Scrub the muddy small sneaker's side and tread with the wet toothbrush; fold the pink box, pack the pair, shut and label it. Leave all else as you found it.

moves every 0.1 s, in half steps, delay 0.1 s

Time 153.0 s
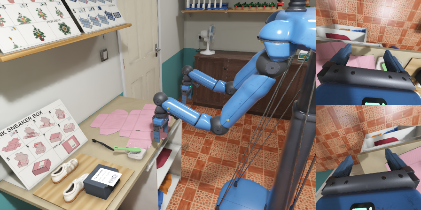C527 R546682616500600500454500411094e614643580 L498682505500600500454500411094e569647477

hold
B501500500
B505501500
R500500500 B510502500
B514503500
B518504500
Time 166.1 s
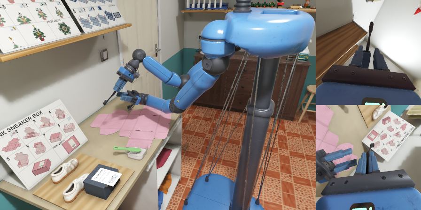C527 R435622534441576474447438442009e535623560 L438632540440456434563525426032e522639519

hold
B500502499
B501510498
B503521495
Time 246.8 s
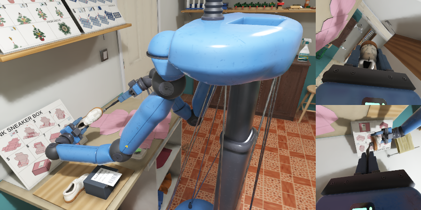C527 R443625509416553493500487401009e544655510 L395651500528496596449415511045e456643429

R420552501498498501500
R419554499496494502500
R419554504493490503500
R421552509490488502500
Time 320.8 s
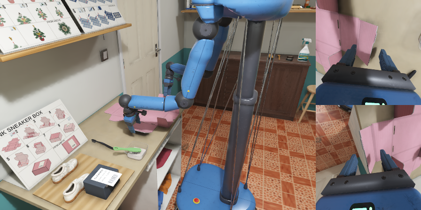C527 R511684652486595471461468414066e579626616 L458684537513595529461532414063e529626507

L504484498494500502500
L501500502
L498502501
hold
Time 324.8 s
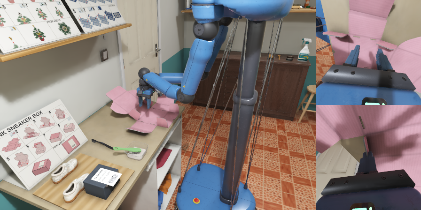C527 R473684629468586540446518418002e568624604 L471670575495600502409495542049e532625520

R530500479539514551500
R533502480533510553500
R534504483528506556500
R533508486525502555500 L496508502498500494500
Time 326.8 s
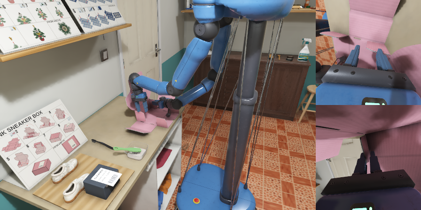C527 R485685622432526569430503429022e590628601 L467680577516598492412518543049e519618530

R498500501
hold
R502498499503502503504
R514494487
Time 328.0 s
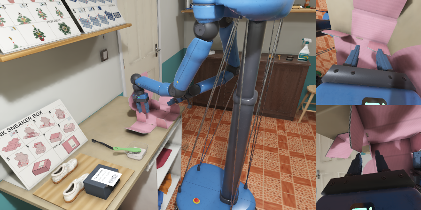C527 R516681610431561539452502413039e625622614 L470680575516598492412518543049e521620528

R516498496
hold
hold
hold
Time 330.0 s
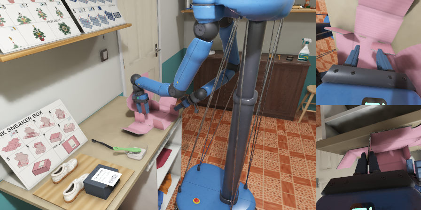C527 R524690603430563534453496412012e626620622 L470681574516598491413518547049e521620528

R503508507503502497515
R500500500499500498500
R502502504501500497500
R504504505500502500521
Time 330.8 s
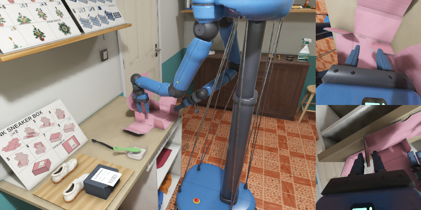C527 R525692602426562525449472419028e630619622 L470680575516598491413518547049e521620528

R500508500494500502500
R500502500
hold
hold
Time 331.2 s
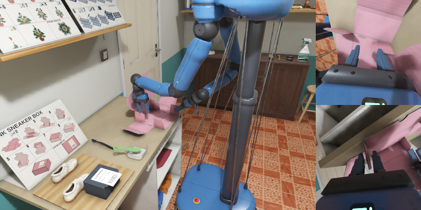C527 R525693602424561523450467420018e631618621 L470680575516598491414518547049e521620528

hold
hold
hold
hold
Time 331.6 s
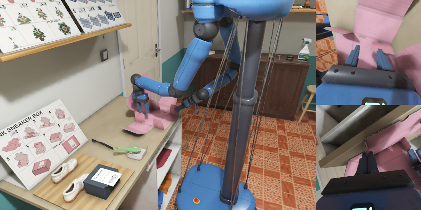C527 R525693602424561523450467420006e631618621 L470681575516598491414518547049e521620528

hold
R496500500
R494500500
hold
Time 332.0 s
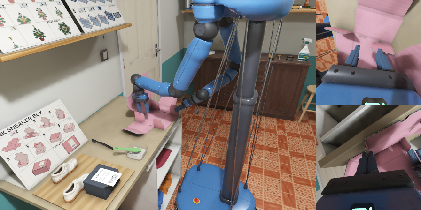C527 R525693602424561523449467420006e631619621 L470680575516598491413518547049e521620528

hold
hold
R499500503504498498500 L501504497
R500500504507498497500 L502504495499498498500
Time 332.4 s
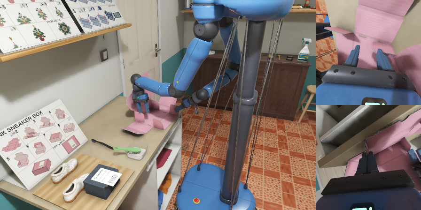C527 R524693602425562523450468420006e631619621 L470681575516598491413518547049e521620528

R500500506509496496500 L504504494
R501498508512494493500 L507504495499498498500
R501498508516494491500 L508504494500496500500
R501498508516494491500 L510504494
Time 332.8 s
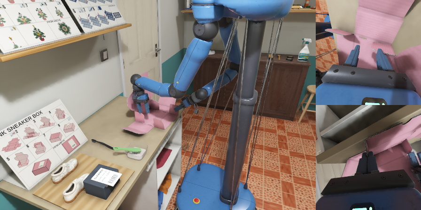C527 R524693603426563525451477416006e631619620 L470681574517598492413519545049e522620528

R502498510518494490500 L510504494499496498500
R499498509518494490500 L511502495
R499500509516494491500 L508502494
R499500507515494494500 L507504495499498498500
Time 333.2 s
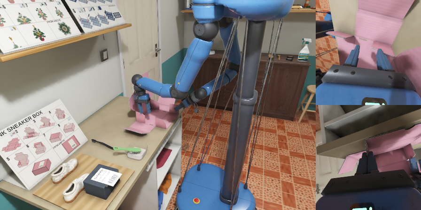C527 R524693605430564530455491411006e630619619 L472681573517598492412519543049e523621526

R500500504511496495500 L507504495500496500500
R502500504507496497500 L507502497
R502498504506498498500
hold
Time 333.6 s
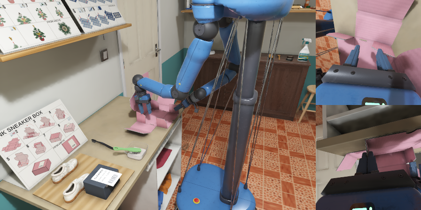C527 R524693606431565532457499410006e629620619 L474681572517598493411518542049e525622525

R500500500
hold
R497498499499500498500
R492494497505502485500
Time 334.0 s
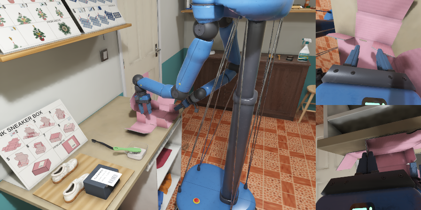C527 R524693606431565533457500410006e629620619 L474681572517598492411518542049e525622525

R485490495509502470500 L500504500499502498500
R479488496513498453500 L500504500
R474486496514492440500
R472484496509488433500 L500504500
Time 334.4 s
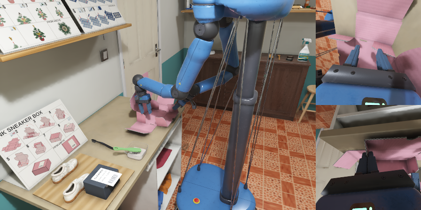C527 R522691606451578538461519410006e623623614 L474681573517598492411519543049e524622526

R471486499500488433500
R469488504484492437500 L503504501499502498500
R469488509475498441500 L503504501
R471490512473500442500
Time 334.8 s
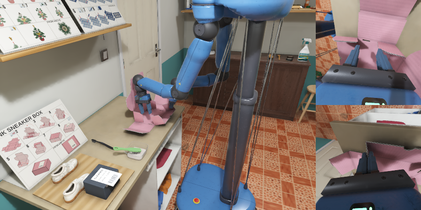C527 R516688606491595531480529406007e602628604 L474681572517598491412519543049e525622526

R472494512474500444500 L500500500500500500513
R474498511474500448500 L506498498
R477500512475500450500 L509496496500500500519
R480508510475500452500 L509498496
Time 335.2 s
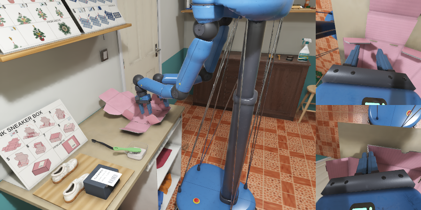C527 R509686609530595513490516402007e575626602 L475681572517598491412519543049e525622525

R481516512478500457500 L506500498
R489522509485500474500 L500504500502500504500
L495506504503500507500
L497510503506500510500
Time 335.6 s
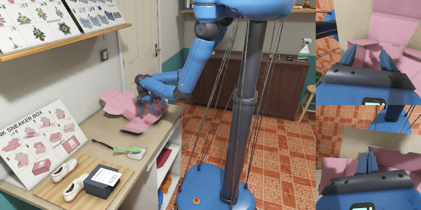C527 R506684610553585503493507401007e553618605 L476681571514599492411516543068e527623524

R503526503498502501513 L497508503508500514500
L496506502504500509500
hold
L495500504
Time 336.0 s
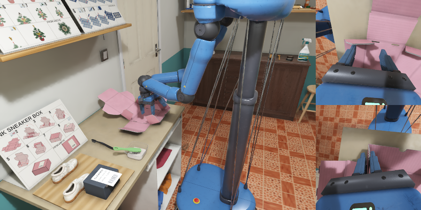C527 R507687611553585502493507401020e553618605 L476682571507600496410508544068e531625520

R498500501498500501514
hold
hold
hold
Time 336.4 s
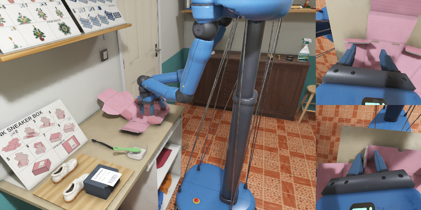C527 R506688611553585501492506400034e553618605 L476682572507600496410508544068e531625521

L500500500501500502494
R498502501 L496502502502500504500
R499500503499506503506 L494504502502500506488
R496488517500538520500 L494504502502500506500
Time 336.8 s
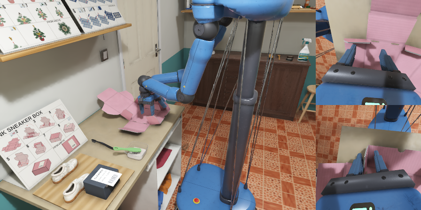C527 R506688611552585501492506401034e553618605 L475682572505600497410506544062e532625520

R493474531498568538500 L494502502502500506495
R493460531503554544500 L497502503502500506500
R495448524513522542482 L497502503502500506500
R493446520518504538500 L498500501503500503500
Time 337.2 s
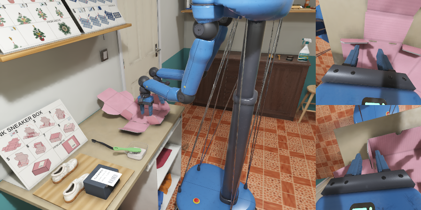C527 R505681617525596488456500410040e566623608 L474683573501600499410501544051e533625520

R491452521517500536500
R494470518512500523500
R497490508
R499500503501498502500
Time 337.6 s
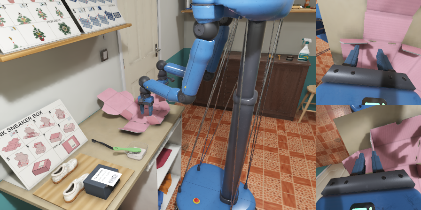C527 R504672620504600498455500410022e579627605 L474683572500600500410500544051e533625519

hold
hold
L500500500
hold
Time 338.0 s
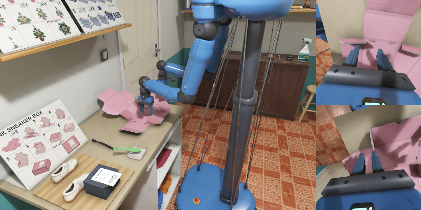C527 R504673621504600498456500410022e579627605 L474683573500600500410500544051e533625519

hold
hold
hold
hold
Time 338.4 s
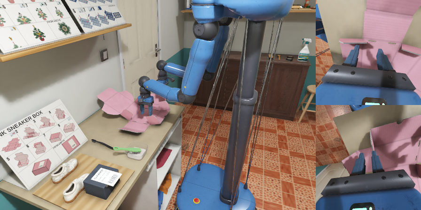C527 R504673621504600498456500410022e579627605 L474683573500600500410500544051e533625519

hold
R502500499
L502500499
hold
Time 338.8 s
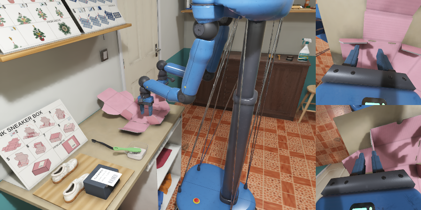C527 R504673621504600498456500410022e579627605 L474683573500600500410500544051e533625519

hold
R469498509502500506503 L500478500
R433498517504498509508 L500460500500500500506
R406498524505498511500 L500468500
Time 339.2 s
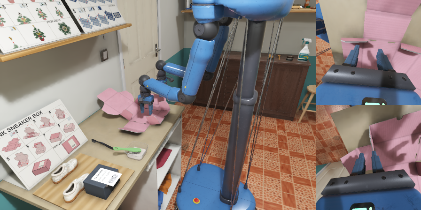C527 R499672622501600499456500410022e577627606 L474680573500600500410500544051e533625519

R386496528505498513510 L498484501498498496517
R379494531505496511500 L498490501500498494500
R381496531505496507504 L498490501501498491527
R389496529503496501500 L498488501501498491500
